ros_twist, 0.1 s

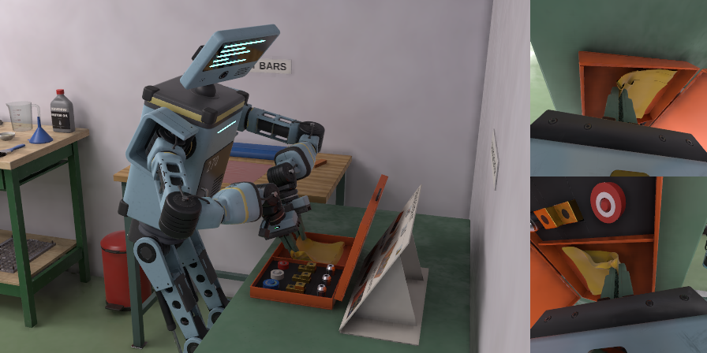R 424 -206 915, 39 23 -89, -92 -1 -40, 3. L 424 -108 918, 39 -22 -89, 92 0 40, 4. Base. Camera 867 -1911 1739, -28 91 -32, 95 30 0

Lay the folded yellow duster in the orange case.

right_twist: {linear: {x: 0.000, y: 0.000, z: 0.000}, angular: {x: 0.00, y: 0.00, z: 0.00}}
right_gripper: {position: 0.002}
left_twist: {linear: {x: 0.000, y: 0.000, z: 0.000}, angular: {x: 0.00, y: 0.00, z: 0.00}}
left_gripper: {position: 0.004}
cmd_vel: {linear: {x: 0.000, y: 0.000}, angular: {z: 0.00}}
